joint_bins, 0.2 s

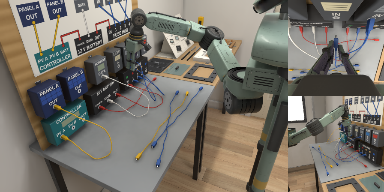R joints 58 111 -71 90 104 -96 36, 771 -76 213, 24 1 -97, 2 -100 0, 12. Torso joints 591. Base. Camera 174 795 648, 45 -73 -51, -87 -49 -6

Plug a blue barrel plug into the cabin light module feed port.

116 129 121 110 125 128 123 0 128 128 128 128
